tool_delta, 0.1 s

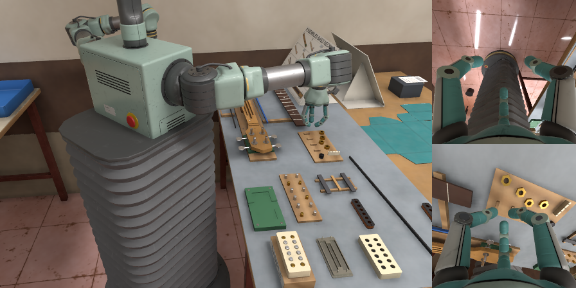R 364 637 1121, 0 100 0, -8 0 -100, 21, tips 0 -21 146, 15 9 145, -15 9 145. L -283 521 1396, 1 100 0, 76 0 64, 80, tips 0 48 147, 42 -24 146, -41 -24 146. Base. Camera 709, -1 55 84, 100 2 0

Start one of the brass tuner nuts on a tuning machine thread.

R525488507500500492507t500499501i504502502m496502502 L500500500500500500499t500500500i500500500m500500500 B500500500
